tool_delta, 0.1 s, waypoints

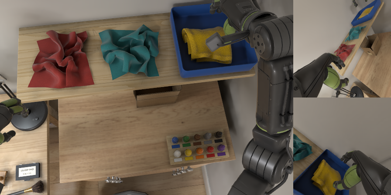R 191 545 375, -2 98 21, -18 -22 96, 70, tips 15 4 125, 24 90 126, 6 89 125, -10 41 66, -21 39 59. L -303 598 136, -2 98 22, -38 19 -90, 37, tips 15 -21 124, 23 -72 125, 7 -73 125, -10 -40 66, -22 -39 60. Base. Camera 1044, 1 95 32, 100 -1 0

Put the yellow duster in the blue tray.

R500500500501500501498t500502500i500498500m500497500r500500499l499500500 L500500500500500501501t500501500i500499500m500501500r500500500l501500500 B499500500
